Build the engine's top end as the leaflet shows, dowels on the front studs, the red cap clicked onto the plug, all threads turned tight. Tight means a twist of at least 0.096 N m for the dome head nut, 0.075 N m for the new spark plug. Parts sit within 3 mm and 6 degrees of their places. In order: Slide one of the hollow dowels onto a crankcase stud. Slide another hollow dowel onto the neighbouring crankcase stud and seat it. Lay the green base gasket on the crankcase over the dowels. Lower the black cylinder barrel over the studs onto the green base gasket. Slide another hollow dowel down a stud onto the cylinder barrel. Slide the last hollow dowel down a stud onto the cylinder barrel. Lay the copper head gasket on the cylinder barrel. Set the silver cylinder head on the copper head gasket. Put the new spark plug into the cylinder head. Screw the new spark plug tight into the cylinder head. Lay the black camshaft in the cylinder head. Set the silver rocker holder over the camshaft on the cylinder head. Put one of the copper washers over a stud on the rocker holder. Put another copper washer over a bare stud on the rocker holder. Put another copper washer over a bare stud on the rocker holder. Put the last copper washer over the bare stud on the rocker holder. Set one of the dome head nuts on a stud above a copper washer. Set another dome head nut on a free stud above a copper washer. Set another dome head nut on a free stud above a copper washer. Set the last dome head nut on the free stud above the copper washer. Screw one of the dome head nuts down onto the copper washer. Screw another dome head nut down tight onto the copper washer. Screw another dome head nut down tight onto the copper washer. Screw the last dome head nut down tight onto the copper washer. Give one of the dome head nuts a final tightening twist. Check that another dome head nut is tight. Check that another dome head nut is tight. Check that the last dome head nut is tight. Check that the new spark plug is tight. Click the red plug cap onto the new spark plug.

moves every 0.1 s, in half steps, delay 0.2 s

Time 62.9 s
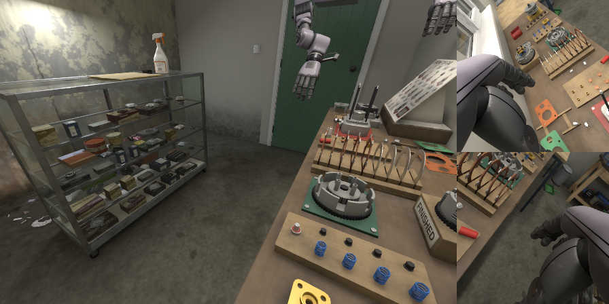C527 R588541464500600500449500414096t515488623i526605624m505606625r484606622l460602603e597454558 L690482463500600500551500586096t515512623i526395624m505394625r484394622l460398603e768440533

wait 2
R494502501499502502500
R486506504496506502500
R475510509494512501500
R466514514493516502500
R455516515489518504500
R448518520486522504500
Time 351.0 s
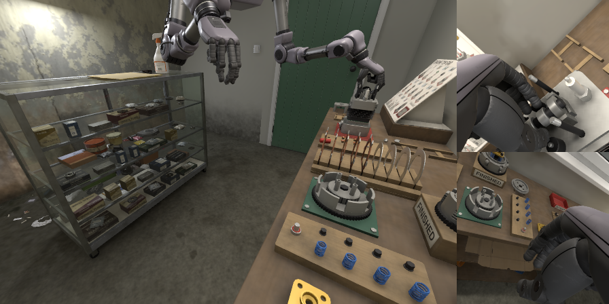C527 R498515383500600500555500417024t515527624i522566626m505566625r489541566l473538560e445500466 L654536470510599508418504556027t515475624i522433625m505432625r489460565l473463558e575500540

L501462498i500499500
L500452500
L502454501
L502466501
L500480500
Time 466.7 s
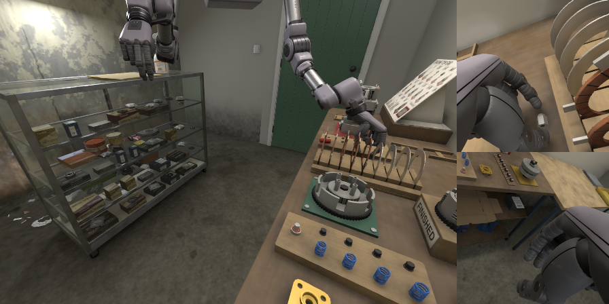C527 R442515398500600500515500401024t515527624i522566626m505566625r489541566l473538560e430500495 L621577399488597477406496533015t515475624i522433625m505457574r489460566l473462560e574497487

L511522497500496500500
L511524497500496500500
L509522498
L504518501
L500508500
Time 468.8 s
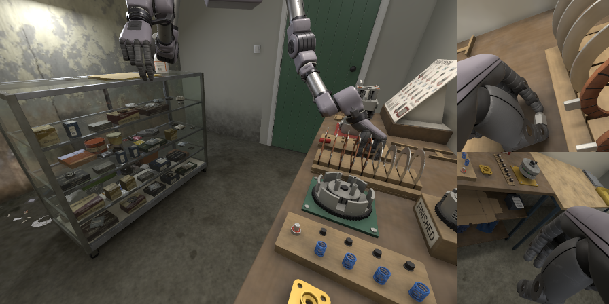C527 R442515398500600500515500401024t515527624i522566626m505566625r489541566l473538560e430500495 L623584398488596476405496530006t515469625i522440626m505457574r489460566l473462559e576494480

L500488500t500493498i499506498m500500497r500500497l500500498
L500482500t502496499i500505498m500500497r500500497l500500498
L500480500m500500497r500499498l500499498
L500480500
L500486500t501495499
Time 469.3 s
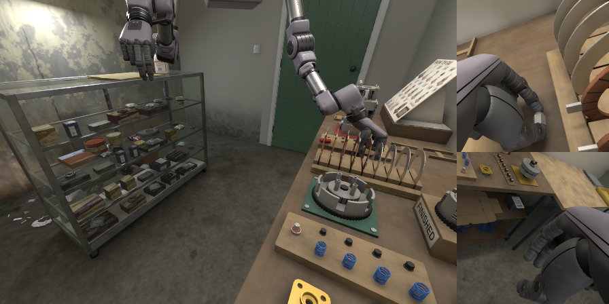C527 R442515398500600500515500401024t515527624i522566626m505566625r489541566l473538560e430500495 L623581399489597476405496530004t514467624i522440626m505457569r489460561l473462556e576495482

L500492500
hold
L500500500
hold
L500496502500498500500
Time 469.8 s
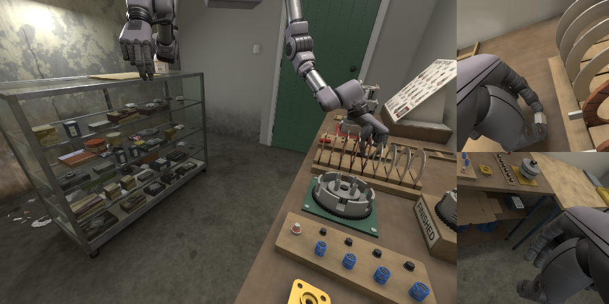C527 R442515398500600500515500401024t515527624i522566626m505566625r489541566l473538560e430500495 L623578399489597476405496530005t515468625i522440626m505457567r488459560l473461554e575496485

L500492508500496500500
L501482519500494500500
L503468530500490500500
L506454543500486500500
L507442553500480500500
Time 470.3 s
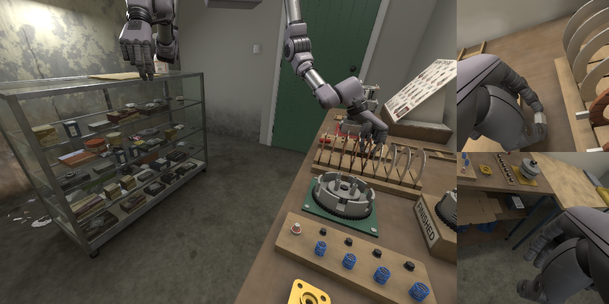C527 R442515398500600500515500401024t515527624i522566626m505566625r489541566l473538560e430500495 L623575402490597476404496527004t515468625i522440626m505457567r488459560l473461554e575497488

L506432564500476500500
L505426567500476500500t501494498i499506498m500500501
L505424569502476500500t501493498i499507498m500499500
L507428568502476500500l500500499
L507436560500478500500t502492498i499508497m500499498r500499499l500499499
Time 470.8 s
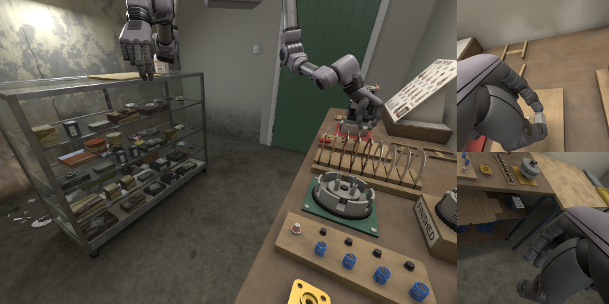C527 R442515398500600500515500401024t515527624i522566626m505566625r489541566l473538560e430500495 L625555420495596474400496505004t515467624i522440625m505456567r488459560l473461554e575501510

L506448549500482500500r500499498l500499498
L504464532502488500500m500500498
L501476519502492500500
L501486511t502493498i500506498
L501496504500498500500t502495499i500505499m500500501r500500501l500500501
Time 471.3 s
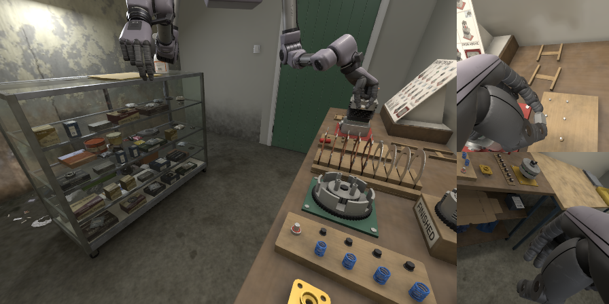C527 R442515398500600500515500401024t515527624i522566626m505566625r489541566l473538560e430500495 L627543431499596474400496491004t515467624i522440625m505456565r488458558l472460552e577501519

Lt501495499m500500502
Lr500501502l500501502
Lm500500502
hold
hold
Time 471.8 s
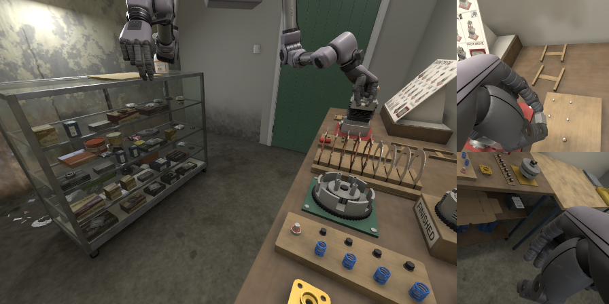C527 R442515398500600500515500401024t515527624i522566626m505566625r489541566l473538560e430500495 L627542432499597474401496489005t515468625i522440626m505456567r488459560l473461554e578501520

B505497503
B514491507
B525484512
B534479516
B542474521
B547470524
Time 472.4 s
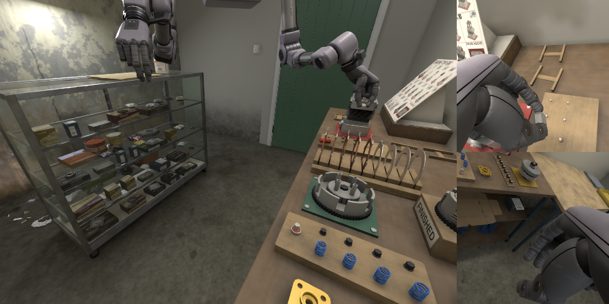C527 R442515391500600500517500401024t515527624i522566626m505566625r489541566l473538560e428500488 L626542428499597474401496487005t515468625i522440626m505456568r488459560l473461554e575501516

B552467526
B555465527
B554466527
B553467527
B550469525
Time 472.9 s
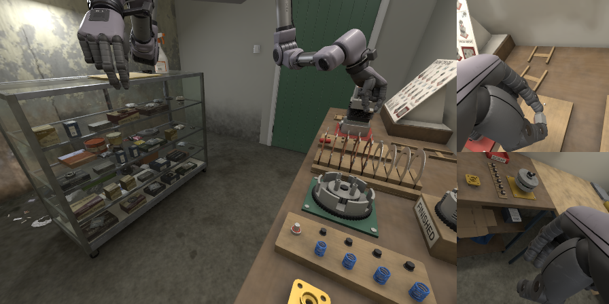C527 R442515357500600500526500403024t515527624i522566626m505566625r489541566l473538560e419500453 L621542411502596474402496479005t515468625i522440626m505456568r488459560l473461554e563501493

B546471522
B538476519
B530481515
B519488510
B509494505
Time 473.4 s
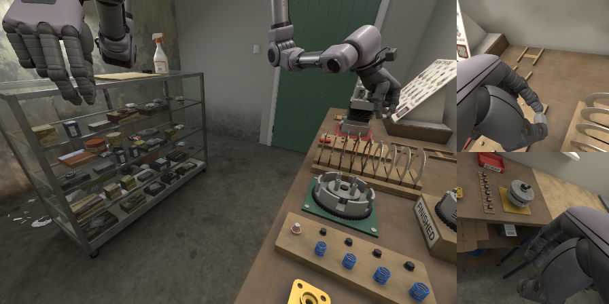C527 R445515321500600500535500406024t515527624i522566626m505566625r489541566l473538560e413500412 L619542392504596474405496469005t515468625i522440626m505456568r488459560l473461554e552501468

hold
hold
hold
hold
L500500500
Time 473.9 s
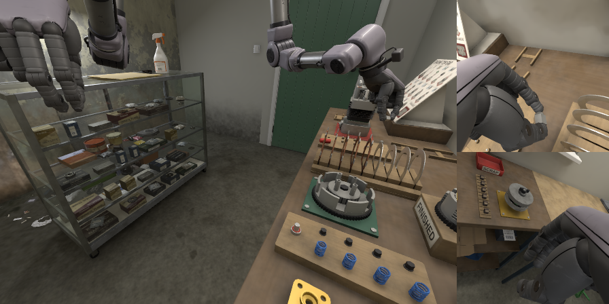C527 R446515317500600500536500407024t515527624i522566626m505566625r489541566l473538560e413500409 L619542390505597474405496468005t515468625i522440626m505456568r488459560l473461554e552501466

hold
hold
L500502500
L499508506500498500500
L498516517500494500500
L495532531500488500500
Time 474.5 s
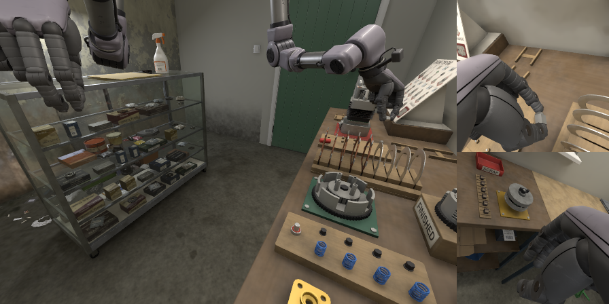C527 R446515317500600500536500407024t515527624i522566626m505566625r489541566l473538560e413500409 L619542390505597474405496468005t515468625i522440626m505456568r488459560l473461554e552501466

L493548544500482500500
L492566561500476500500
L491578571500472500500
L490584578500470500500
L490580573500472500500
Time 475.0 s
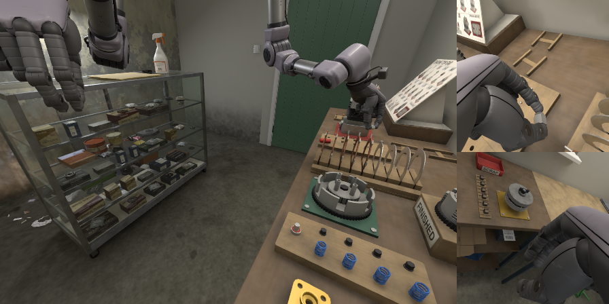C527 R446515317500600500536500407024t515527624i522566626m505566625r489541566l473538560e413500409 L617557404509597476413496451005t515468625i522440626m505456568r488459560l473461554e548500473

L491568563500476500500
L492558552500480500500
L494538533500486500500
L496522521502492501500
L499510511502496501500
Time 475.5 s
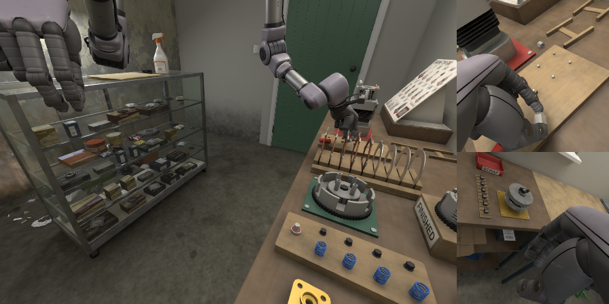C527 R446515317500600500536500407024t515527624i522566626m505566625r489541566l473538560e413500409 L615575420514596478425496434005t515468625i522440626m505456568r488459560l473461554e546499477

hold
hold
hold
L501504498
L501512498
L501516498
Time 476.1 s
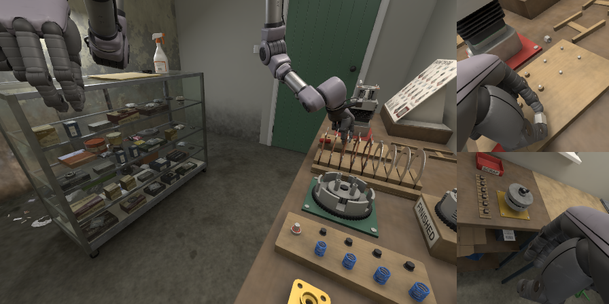C527 R446515317500600500536500407024t515527624i522566626m505566625r489541566l473538560e413500409 L615576421514597479426496432005t515468625i522440626m505456568r488459560l473461554e546500477

L500514500498500499500
L500512500
L500508500
L501504498
hold
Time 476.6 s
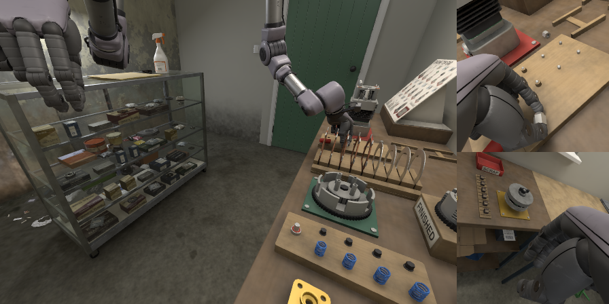C527 R446515317500600500536500407024t515527624i522566626m505566625r489541566l473538560e413500409 L615580421515596478426496432005t515468625i522440626m505456568r488459560l473461554e546500475

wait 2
Lt501498499i500503499
Lt500501500i500501500
Li500499500
hold
Lt500501500i500499500
